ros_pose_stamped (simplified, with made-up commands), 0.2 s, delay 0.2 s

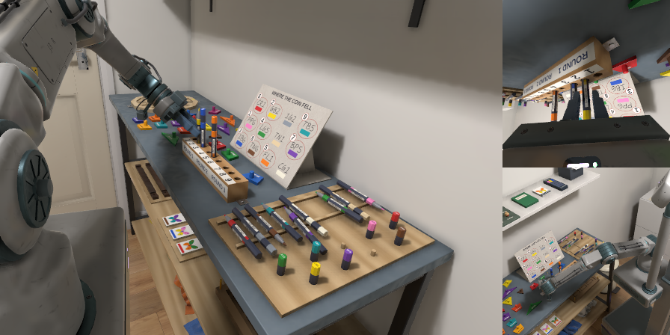R 364 579 85, 69 -35 -64, 45 89 -1, 21. Base. Camera 202 -280 391, 33 84 -43, 94 -33 7
pose: {position: {x: 0.3636, y: 0.5788, z: 0.0848}, orientation: {x: 0.209, y: 0.880, z: -0.102, w: 0.414}}
gripper: {position: 0.0211}
base: {forward: 0.0000, left: 0.0000, turn_left: 0.000}

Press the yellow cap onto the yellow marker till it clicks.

pose: {position: {x: 0.3414, y: 0.5902, z: 0.1165}, orientation: {x: 0.209, y: 0.880, z: -0.101, w: 0.414}}
base: {forward: -0.0001, left: 0.0000, turn_left: 0.000}
